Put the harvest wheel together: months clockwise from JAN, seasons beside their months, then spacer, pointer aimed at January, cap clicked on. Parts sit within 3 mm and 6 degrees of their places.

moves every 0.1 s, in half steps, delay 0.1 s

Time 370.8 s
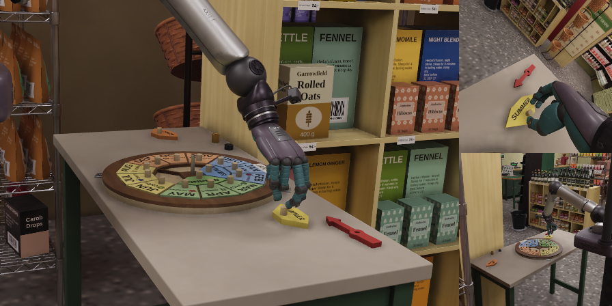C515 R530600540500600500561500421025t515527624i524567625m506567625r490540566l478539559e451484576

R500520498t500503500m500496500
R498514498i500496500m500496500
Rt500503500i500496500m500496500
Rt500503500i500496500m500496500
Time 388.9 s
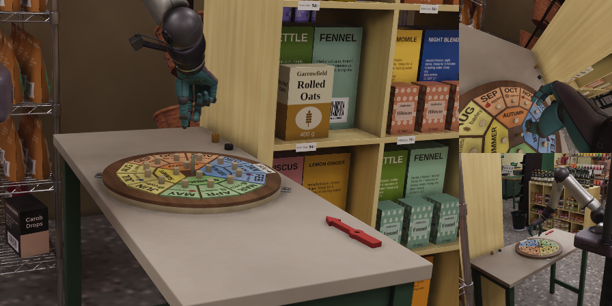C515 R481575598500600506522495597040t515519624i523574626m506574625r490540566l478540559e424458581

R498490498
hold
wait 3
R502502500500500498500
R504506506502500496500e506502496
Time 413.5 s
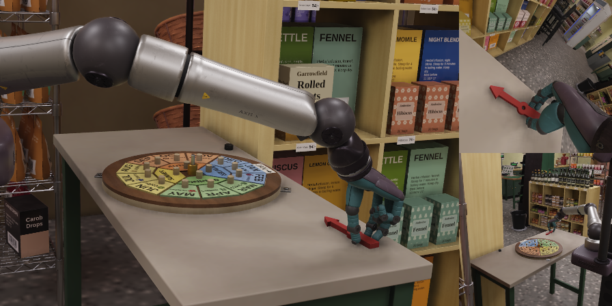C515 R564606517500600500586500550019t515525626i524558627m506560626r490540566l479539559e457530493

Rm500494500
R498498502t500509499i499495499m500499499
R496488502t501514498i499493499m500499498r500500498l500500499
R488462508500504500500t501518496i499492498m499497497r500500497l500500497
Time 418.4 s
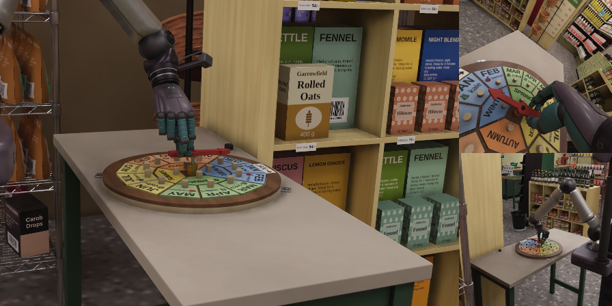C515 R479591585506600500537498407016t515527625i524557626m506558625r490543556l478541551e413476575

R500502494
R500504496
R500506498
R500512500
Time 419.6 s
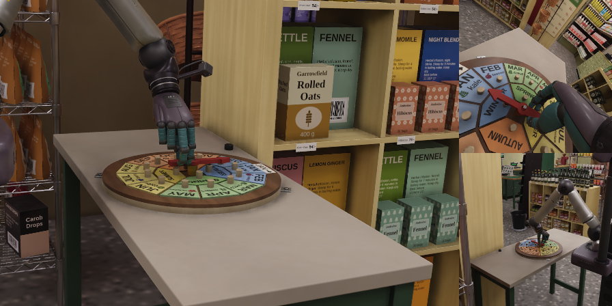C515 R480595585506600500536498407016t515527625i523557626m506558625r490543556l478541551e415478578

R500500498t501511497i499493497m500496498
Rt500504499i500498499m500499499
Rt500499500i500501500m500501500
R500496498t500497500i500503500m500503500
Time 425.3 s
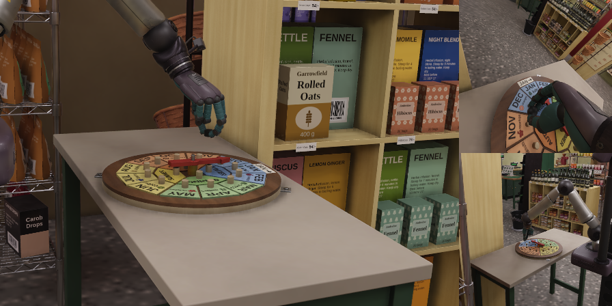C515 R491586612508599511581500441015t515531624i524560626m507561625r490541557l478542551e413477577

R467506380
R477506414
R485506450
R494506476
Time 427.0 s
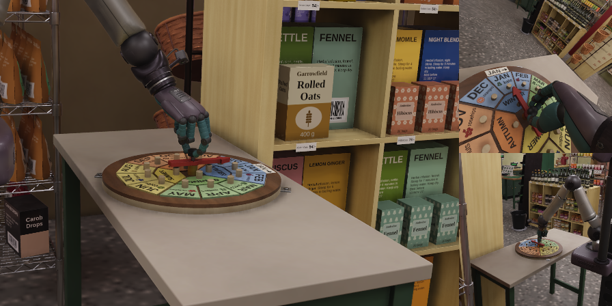C515 R485591588509599511581499441015t515530625i524560626m507561625r490543556l478542551e408471570

hold
R500504498
R500502498
hold
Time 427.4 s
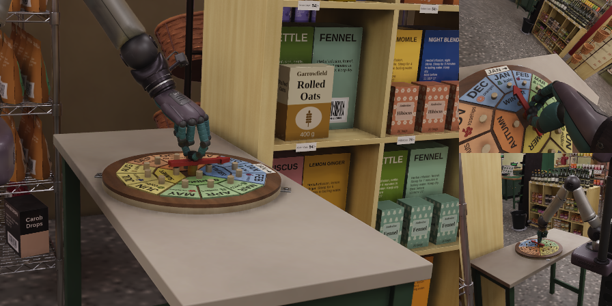C515 R485592588509599511581499442015t516530625i524560626m506561625r490543556l478542551e409472571

hold
Rt501510498i499493498m500498499
R500502498t500503499i500498499m500499499
Rt500499500i500501500m500501500
R498498498t500497500i500504500m500503500
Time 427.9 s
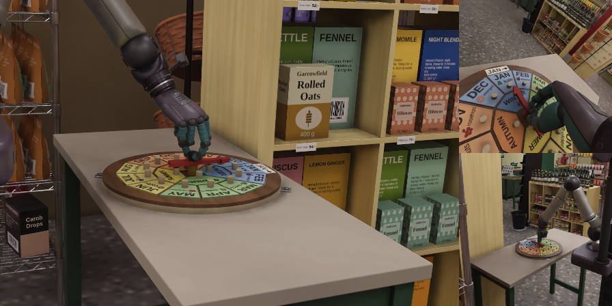C515 R485592589509599511581499442016t516530625i524560626m506561625r490543556l478542551e409472571

R498492498498500500500t500495500i500505500m500505500
R498484498496500502500i499508500m500506501r500498504l500499504
R502476500490500506500t500499500i499505500r500499503l500499503
R504474500486500512500i500502500r500498507l501498506
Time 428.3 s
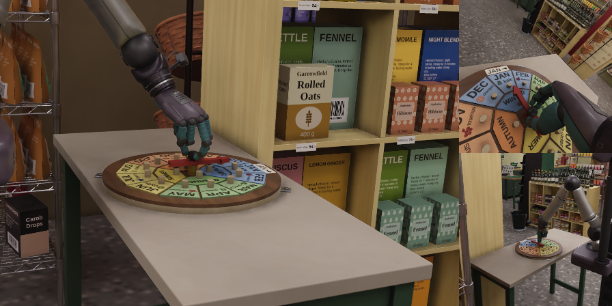C515 R485591588508599510581499441027t515525625i524567626m506567625r490542558l478541553e408471570

R502478500484500514500m501500500r500500504l500500503
R502486500486500512500r500500504l500500503
R500492500490500508500r500500502l500500502
Rt499500500r500500502
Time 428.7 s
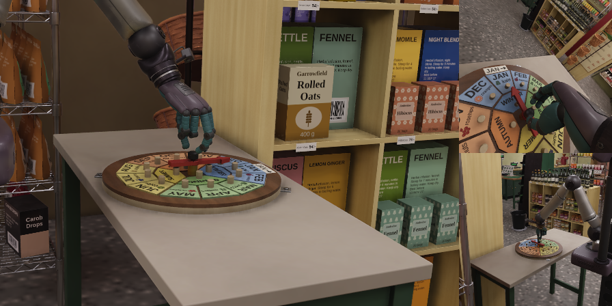C515 R485588589502600502581500442027t516526625i524568626m507567626r490541563l478540557e410471569

hold
Rr500499501l500500501
Rr500499501
Rr500499501
Rt500506500i500494500m500494500l501499501
hold
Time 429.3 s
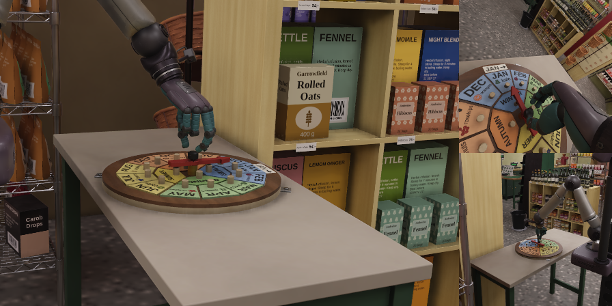C515 R485588589500600500581500442027t515526625i524568626m507567626r490540565l478540559e411471569

Rt500506500i500493500m500494500
Rt500506500i500493500m500494500
Rt500505500i500493500m500494500
Rt500505499i499493499m500494499
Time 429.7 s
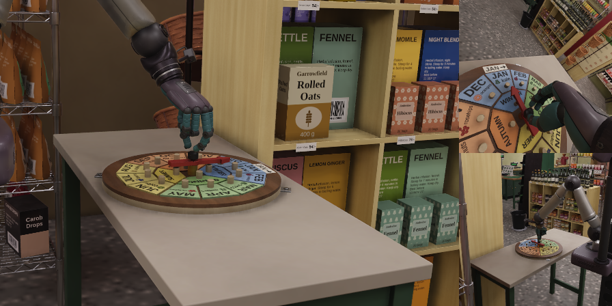C515 R485588589500600500581500442012t515533625i524560626m507560626r490540566l479539560e410471569

Rt500506499i499493499m500494499
Rt500505500m500494500
R498500498i500497500
R498506498t500504500
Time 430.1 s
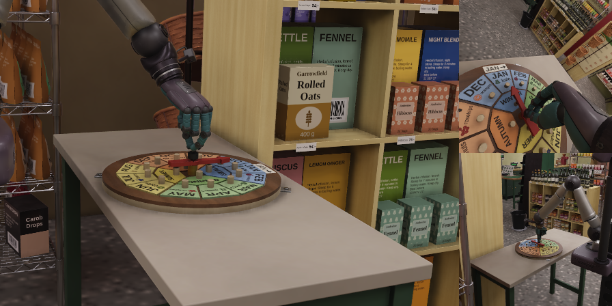C515 R485588589500600500581500442000t515540624i523551625m507552626r490540566l479539560e410471569

R498510498t500504499i500497500m499498499
R500512498t501508497i499496498m499496497r500501498l500501498
R500514498t500506498i499497499m499497499r500500497l501500497
R498518498i499497499m500497499
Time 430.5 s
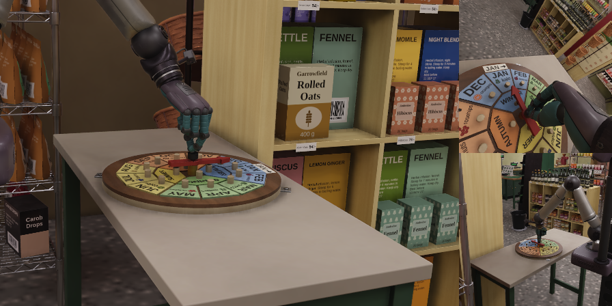C515 R485589589501600500581499441000t515541624i524550625m506550625r490540565l479539559e411472570

R498522496t501507498i499496499m500497500r500500497l500500498
R498526498l500501498
R498528498m500498500r500501498
Rr500501498l500501498
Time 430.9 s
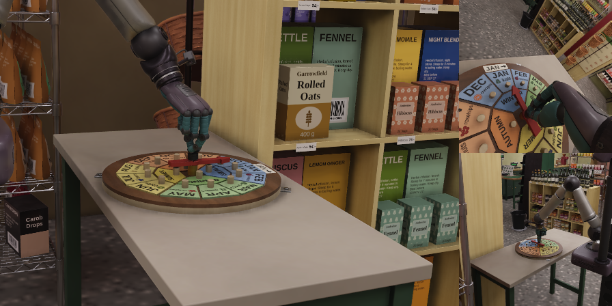C515 R485589589501600500581499442000t515540625i523549625m506548624r490540562l479540556e411472570

R498522498
R498512498
R498498498
R498480498
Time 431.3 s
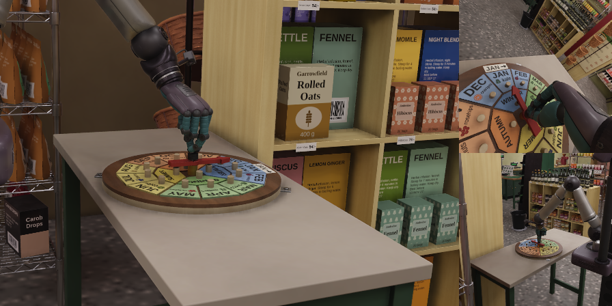C515 R485589589501600500581500442000t515540625i524549625m506548624r490541560l479541554e411472570

R498466498
R498456498t501506498i499499499m500499499l500500501
R498462496t501507498i499498499r499500501
R498474496t501508497m500498498
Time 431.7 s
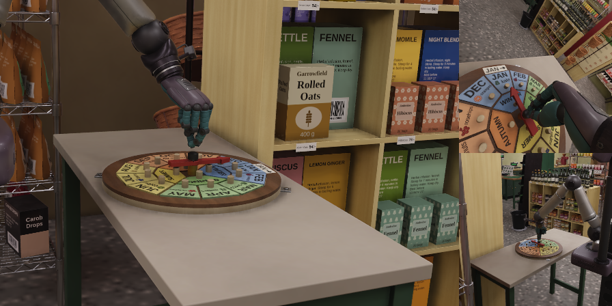C515 R485585589500600500581500442000t515541624i523550625m506549625r490541560l478541554e409470567

Rt501511496i499495498m499496498r500501499l500500499
R500494498t501511496m499495498r500501497l500501498
Rt501511496
Rt501507498i499497499m500497499r500501497l500501498
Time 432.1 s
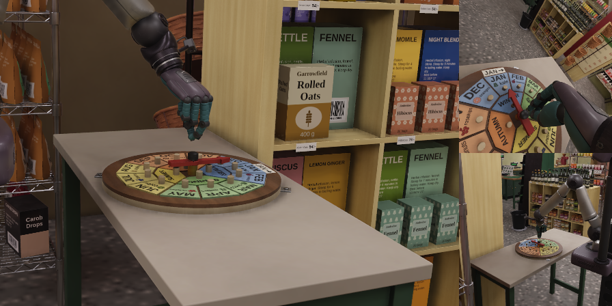C515 R485582588500600500581500442000t515542624i524550625m506550625r490542559l478541554e408469566

Rt500503499i499499499m500499499
Rr500500501l501499500
Rm500499499r500499502l501499502
Rr500499503l501499502
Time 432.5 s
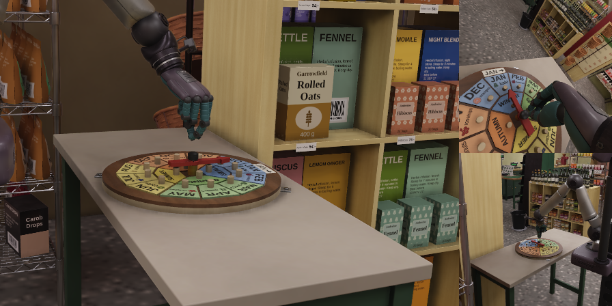C515 R485582589500600500581500442000t515542624i523551625m506550625r490542558l479541553e408469566

R496494498t500499500i501503501m501503501
R494488496t500478504i503523505m501524505r500500502l500500502
R484478492t500454501i503540503m501542503r500500504
R470468484t500450498i500544499m500549499l501498504
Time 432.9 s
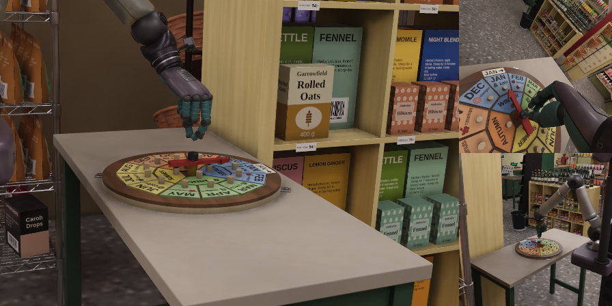C515 R484581588500600500581500442035t515522628i526572629m507572630r490541561l478541555e407468565

R452458475i498533495m499533496r500500503l501498503
R432450467i497518495m499517496r500500502l500499503
R413446459
R401444453r500499501
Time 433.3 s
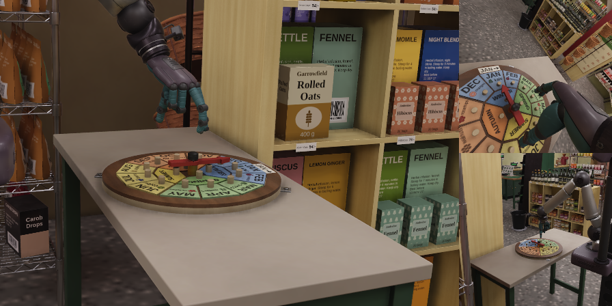C515 R476575585501600500581499442096t515489623i524604625m506605625r490541564l479539559e401465559

R397446451m500501500r500499501
R399452451
R409460455
R424466463
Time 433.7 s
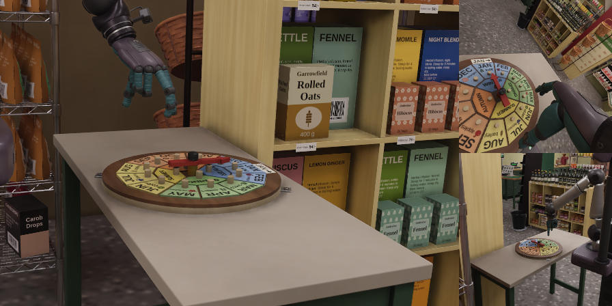C515 R460566577501600500581499442096t515488623i523605624m506606625r490540565l478539559e388460544

R446476473
R466484482
R482492490
hold
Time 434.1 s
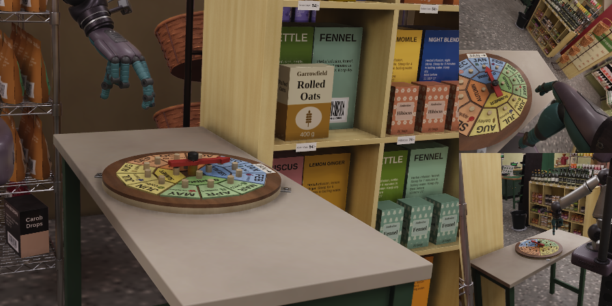C515 R451562573501600500581499442096t515488623i523605624m506606625r490540566l478539559e380460532

hold
hold
hold
hold
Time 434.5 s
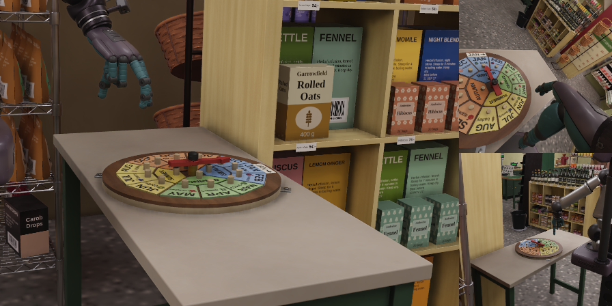C515 R451562573500600500581500442096t515488623i523605624m506606625r490540566l478539559e379460531

hold
hold
hold
hold
